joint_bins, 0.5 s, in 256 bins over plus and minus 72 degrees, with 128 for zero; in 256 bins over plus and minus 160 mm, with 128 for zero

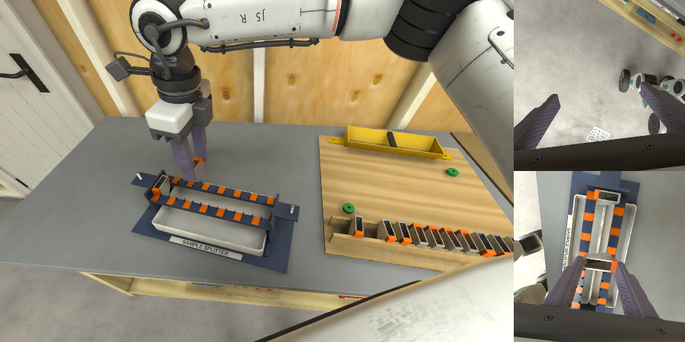R joints 110 11 -103 83 -70 79 9, 475 13 213, 3 7 -100, 86 -51 -1, 51. L joints 60 133 -52 136 114 -86 26, 180 450 235, 0 0 -100, 29 -96 0, 128. Torso joints 393. Base. Head -17 48. Camera 145 -23 540, 63 -20 -75, -30 -96 0

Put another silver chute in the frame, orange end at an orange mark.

118 99 128 84 128 132 117 81 128 128 128 128 128 128 128 255 128 128 128 128 128 128
